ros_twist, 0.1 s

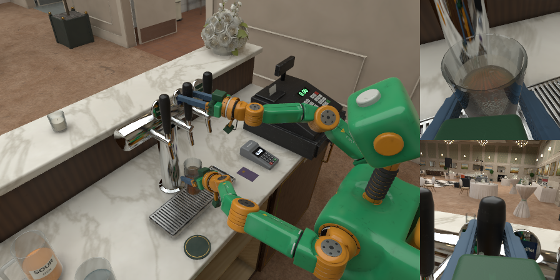R 634 32 473, 97 24 2, 24 -97 -1, 31. L 628 25 125, 84 -21 -49, -25 -97 -1, 63. Camera 34 633 959, 50 -61 -62, -77 -64 1

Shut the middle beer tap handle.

right_twist: {linear: {x: 0.000, y: 0.000, z: 0.000}, angular: {x: 0.00, y: 0.00, z: 0.00}}
right_gripper: {position: 0.000}
left_twist: {linear: {x: 0.000, y: 0.000, z: 0.000}, angular: {x: 0.00, y: 0.00, z: 0.00}}
left_gripper: {position: 0.052}
